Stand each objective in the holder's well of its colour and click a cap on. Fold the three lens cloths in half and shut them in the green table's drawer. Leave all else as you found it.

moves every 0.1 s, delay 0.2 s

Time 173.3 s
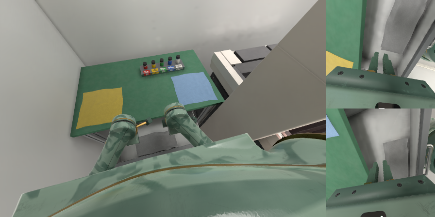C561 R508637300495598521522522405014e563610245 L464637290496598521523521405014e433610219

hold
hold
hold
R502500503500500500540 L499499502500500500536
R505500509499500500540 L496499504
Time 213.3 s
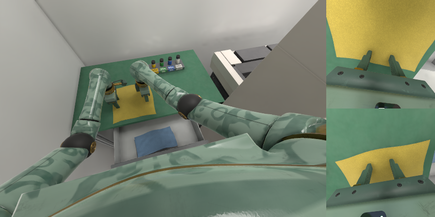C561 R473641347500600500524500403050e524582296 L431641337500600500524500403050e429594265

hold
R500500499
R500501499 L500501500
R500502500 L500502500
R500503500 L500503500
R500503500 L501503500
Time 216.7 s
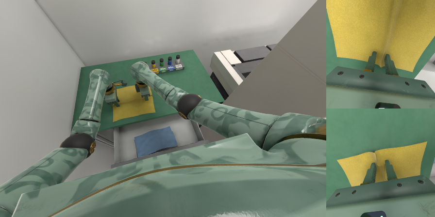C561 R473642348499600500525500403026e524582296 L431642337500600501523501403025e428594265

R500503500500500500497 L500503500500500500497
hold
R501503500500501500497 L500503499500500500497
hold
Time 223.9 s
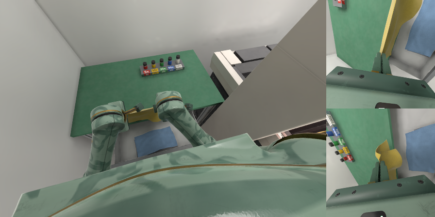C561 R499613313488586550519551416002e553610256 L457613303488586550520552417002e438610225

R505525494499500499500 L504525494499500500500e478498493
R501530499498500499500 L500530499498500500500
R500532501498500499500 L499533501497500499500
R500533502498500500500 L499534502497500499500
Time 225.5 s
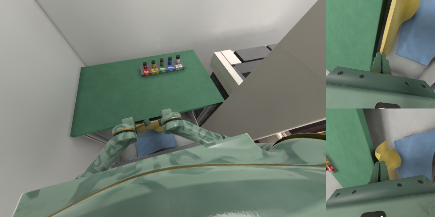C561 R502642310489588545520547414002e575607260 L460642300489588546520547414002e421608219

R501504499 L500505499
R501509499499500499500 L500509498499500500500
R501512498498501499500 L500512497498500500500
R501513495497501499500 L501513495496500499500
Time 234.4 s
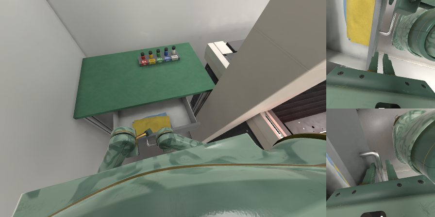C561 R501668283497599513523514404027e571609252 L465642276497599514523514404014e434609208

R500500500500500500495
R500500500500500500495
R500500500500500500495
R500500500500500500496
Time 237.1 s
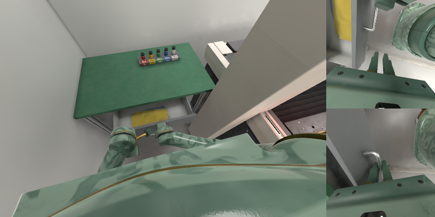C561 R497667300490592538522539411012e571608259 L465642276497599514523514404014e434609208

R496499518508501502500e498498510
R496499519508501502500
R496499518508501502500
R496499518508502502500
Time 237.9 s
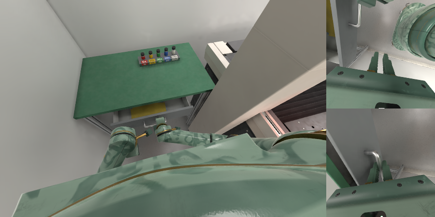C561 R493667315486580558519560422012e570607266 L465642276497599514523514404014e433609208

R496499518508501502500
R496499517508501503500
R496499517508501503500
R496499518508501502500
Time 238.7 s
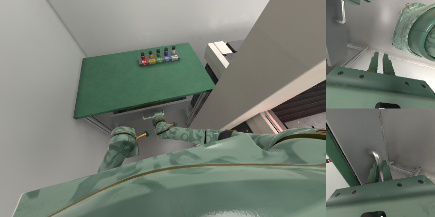C561 R489667330482564575515577438012e565606271 L465642276497599514523514404014e434610208

R498499511503501501500
R499499505
R500499502501501501500
Re500499503
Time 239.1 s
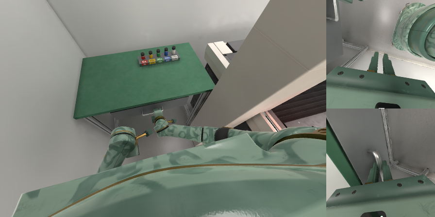C561 R488666336481558579513581443012e562605273 L465642276497599514523514404014e434609208

hold
hold
hold
hold
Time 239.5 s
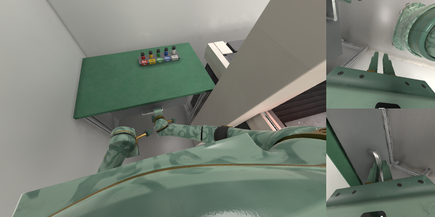C561 R488666337481557580513582444012e562605274 L465642276497599514523514404014e434609208

R501500499
R501500500
R500500502
R500500503
R500500503
R500500502
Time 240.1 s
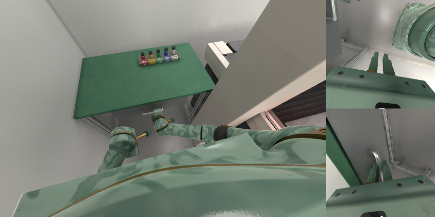C561 R487666338481557580513582444012e561605275 L465642276497599514523514404014e434609208

R500500502
R500500502
R500500504
R500500505
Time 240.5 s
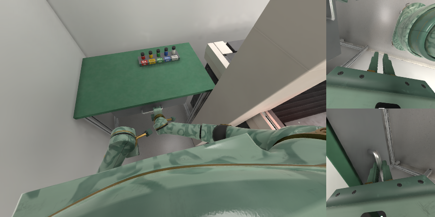C561 R487666340481557580513582444012e561604276 L465642276497599514523514404014e434609208

R500500506
R500500500500500500500
hold
hold
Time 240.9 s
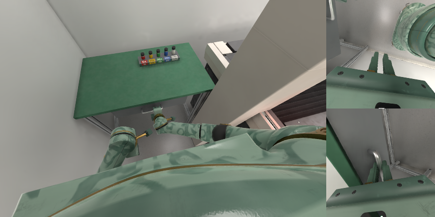C561 R487666340481558579513582444012e560604276 L465642276497599514523514404014e434610208

hold
hold
hold
R500500501500501500524
hold
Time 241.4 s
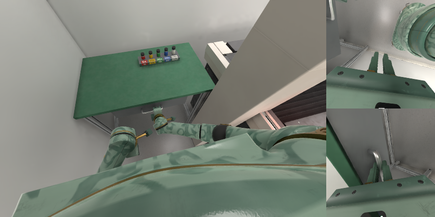C561 R487666340481558580513582444012e560604276 L465642276497599514523514404014e434609208

R500499500
hold
hold
hold
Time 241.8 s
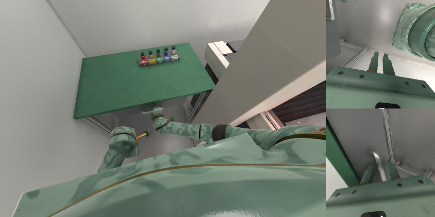C561 R487666340482558580513582444036e560604276 L465642276497599514523514404014e434609208

hold
R501499498
R501496495
R503492490
R504489485
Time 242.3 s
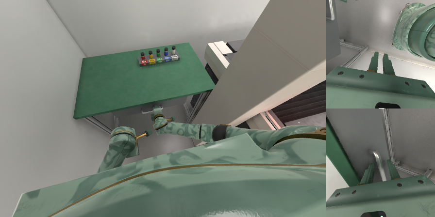C561 R487666339482558580513582444036e560605275 L465642276497599514523514404014e434609208

R505486480
R505484478
R505483476
R505483476
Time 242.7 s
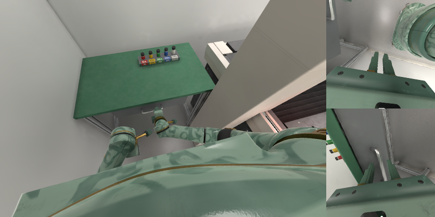C561 R489661333481558579513582444036e565606272 L465642276497599514523514404014e434609208

R505484479
R505486482e511501492
R504490486e508500495
R502494491e504500496
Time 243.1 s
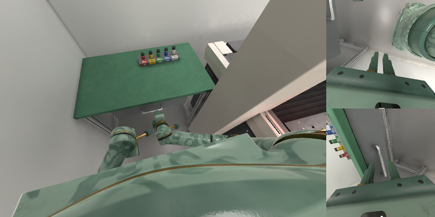C561 R491654323481558579513582444036e570607266 L465642276497599514523514404014e434609208

R500497496e502500497
Re501500498
R500499500
hold
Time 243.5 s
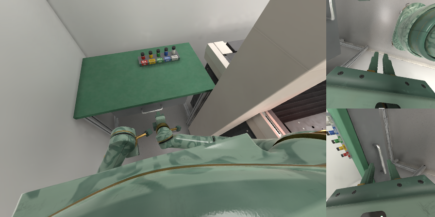C561 R492652320481558580513582444036e572607264 L465642276497599514523514404014e434609208

hold
hold
hold
hold
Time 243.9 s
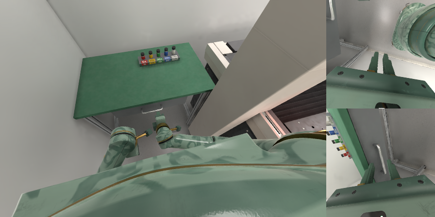C561 R492652320482558580513582444036e572607264 L465642276497599514523514404014e434609208

hold
hold
hold
hold
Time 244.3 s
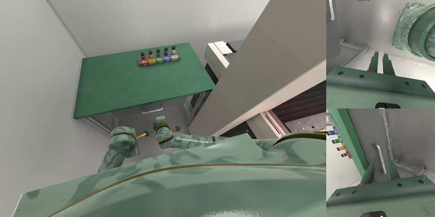C561 R492652320482558580513582444036e572607264 L465642276497599514523514404014e433609208

done
